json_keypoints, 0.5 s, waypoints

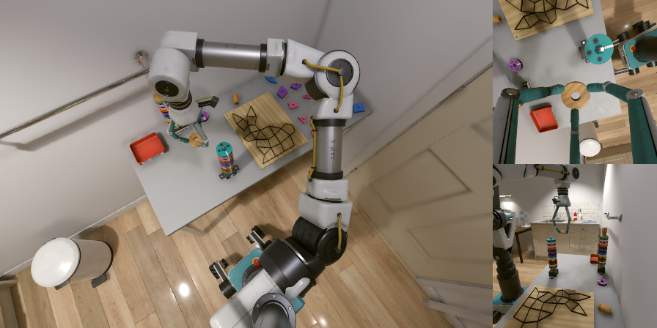R 538 -142 1042, 1 0 -100, -57 82 0, 45, tips 0 -27 198, 25 15 199, -26 15 199. Camera 164 -42 1720, 27 -23 -93, -64 -77 0
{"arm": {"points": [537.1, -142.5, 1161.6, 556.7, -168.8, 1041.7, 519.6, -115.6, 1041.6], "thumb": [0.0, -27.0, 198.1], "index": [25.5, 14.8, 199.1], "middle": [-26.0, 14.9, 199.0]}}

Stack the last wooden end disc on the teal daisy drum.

{"arm": {"points": [463.1, -195.5, 1168.2, 477.4, -216.0, 1048.2, 448.7, -174.8, 1048.2], "thumb": [0.0, -15.0, 196.1], "index": [5.5, 4.8, 193.1], "middle": [-6.0, 4.9, 193.0]}}
